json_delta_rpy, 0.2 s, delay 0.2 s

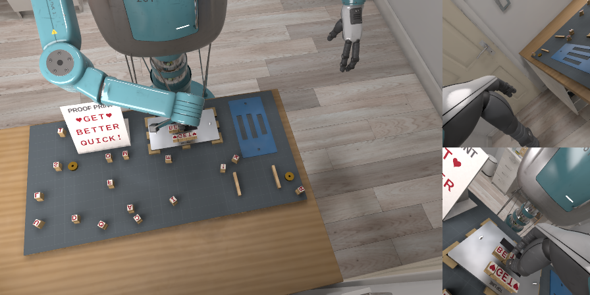R 396 -5 56, 10 -1 -99, -99 2 -10, 3, tips 16 34 124, 16 59 125, 7 45 63. L 311 482 171, 0 0 -100, -100 0 0, 96, tips 15 12 123, 21 -106 124, 4 -106 125. Base. Camera 868 -30 876, -41 14 -90, 22 97 5

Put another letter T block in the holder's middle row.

{"right": {"position": {"x": 0.8, "y": -0.7, "z": -3.0}, "rotation": {"roll": 0.1, "pitch": 1.5, "yaw": 0.0}, "grip": 0.00}}
